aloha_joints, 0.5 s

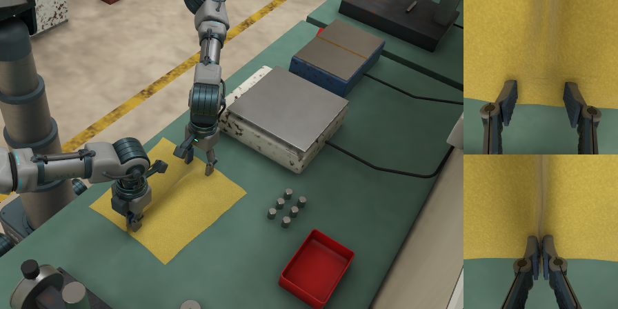R joints 60 23 -89 83 63 -76 -29, 470 -74 16, 0 1 -100, 100 4 0, 3. L joints 58 35 -86 89 63 -75 -32, 467 171 14, 0 0 -100, -100 -3 0, 54. Torso joints 509. Base. Camera 946 -525 941, -34 61 -72, 81 58 11
[1.009, 0.618, -1.505, 1.551, 1.105, -1.301, -0.556, 0.56, 1.046, 0.394, -1.551, 1.447, 1.100, -1.327, -0.510, 0.03, 0.509, 0.000, 0.000, 0.000]

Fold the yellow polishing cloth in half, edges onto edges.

[1.004, 0.622, -1.507, 1.558, 1.094, -1.289, -0.550, 0.48, 1.044, 0.392, -1.552, 1.439, 1.102, -1.326, -0.514, 0.00, 0.509, 0.000, 0.000, 0.000]
